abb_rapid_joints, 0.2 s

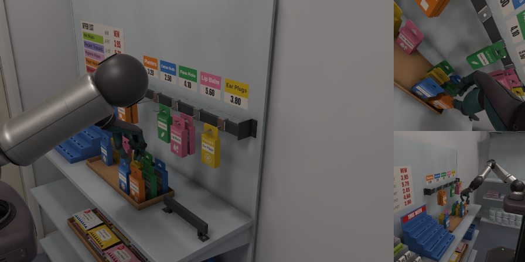R joints 31 60 81 119 -108 81 87, 493 129 148, 4 -26 -96, 100 1 4, 14, tips 15 32 125, 23 61 125, 6 61 126, -9 40 66, -21 39 59. Torso joints 681. Base. Camera -1 -759 642, 60 71 -37, 77 -64 1
MoveAbsJ [30.9,60.0,81.5,119.0,-108.3,80.6,87.5], vmax, fine, tool0;
g_MoveTo 13.7;
Set_thumb [15.0,32.3,124.5];
Set_index [23.4,61.1,125.5];
Set_middle [6.0,60.9,125.9];
Set_ring [-9.5,40.1,65.7];
Set_little [-21.3,39.1,59.3];
Set_torso [680.9];
Set_base [0.0,0.0,0.0];

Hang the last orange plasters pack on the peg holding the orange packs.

MoveAbsJ [31.0,60.4,81.1,118.9,-108.6,80.3,87.6], vmax, fine, tool0;
g_MoveTo 13.4;
Set_thumb [15.1,32.1,124.5];
Set_middle [6.0,61.0,125.9];
Set_ring [-9.5,40.0,65.7];
Set_little [-21.1,39.1,59.3];
